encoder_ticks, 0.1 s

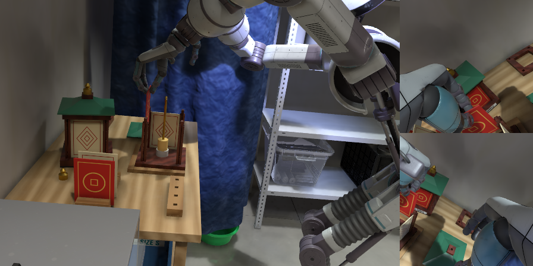R joints 106 23 -54 107 54 -100 48, 730 44 1131, 0 0 -100, 95 32 0, 55, tips 21 20 153, 30 96 155, 6 96 155. L joints -12 136 37 114 70 -58 91, 759 276 1062, 4 4 -100, -94 -34 -5, 0, tips 21 -48 153, 29 -66 154, 6 -67 154. Torso joints 406. Base. Camera 232 1475 1410, 25 -90 -35, -95 -30 10
3252,2312,1433,3270,2661,907,2595,55,21,20,153,30,96,155,6,96,155,1907,3594,2464,3347,2847,1388,3080,0,21,-48,153,29,-66,154,6,-67,154,406,0,0,2048

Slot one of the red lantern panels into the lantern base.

3252,2311,1432,3270,2661,906,2595,55,22,21,153,30,96,155,6,96,155,1851,3581,2475,3355,2783,1387,3121,0,22,-57,150,29,-60,152,6,-64,153,406,0,0,2048
